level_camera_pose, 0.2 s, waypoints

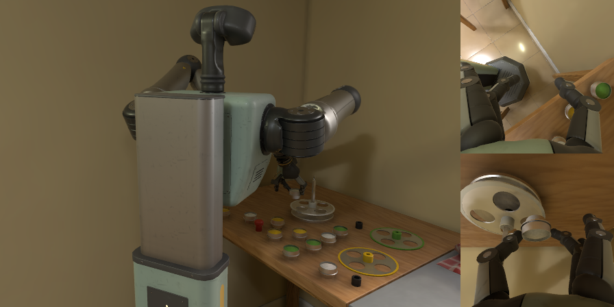R 270 483 1483, 35 86 36, -71 -1 70, 44, tips 0 -33 145, 23 80 144, 0 28 146, -23 80 145. L -119 456 1310, -50 87 3, 7 1 100, 59, tips 0 40 145, 23 -101 131, 0 -38 147, -23 -102 129. Base. Camera 582, 0 22 98, 100 -1 0
R568621621535586536429499570044t500500500i500500500m500500500r500500500 L470614577450587503507501600059t500500500i500500500m500500500r500500500 B500500500

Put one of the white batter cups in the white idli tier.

R571621610538586533434499575029t500512497m500483495 L470614577450587503507501600060t500500501i500497497
